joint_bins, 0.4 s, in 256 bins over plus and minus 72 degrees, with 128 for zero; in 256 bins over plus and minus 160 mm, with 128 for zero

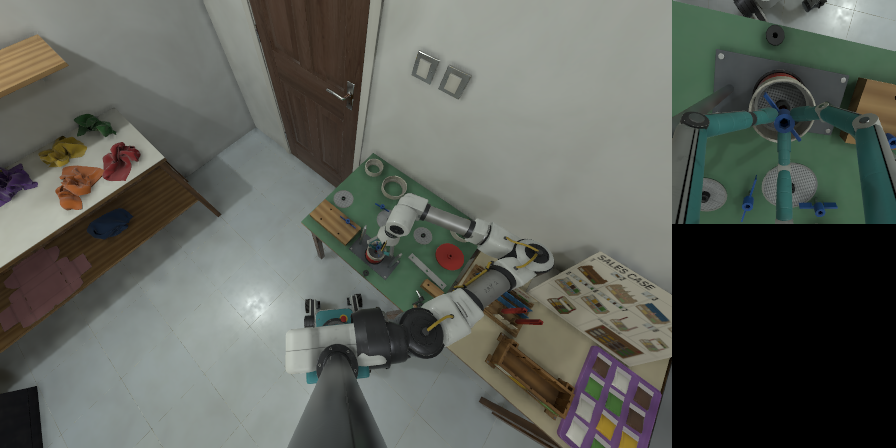R joints 89 71 -93 128 -94 81 -147, 362 -223 129, 1 8 -100, 92 40 4, 16, tips 0 -14 198, 12 7 198, -13 8 198. Torso joints 318. Base. Camera 87 -15 1079, 39 -3 -92, -9 -100 0

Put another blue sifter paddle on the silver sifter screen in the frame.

127 128 129 130 125 127 146 28 128 128 128 128 128 128 128 128 128 128 128 128 128
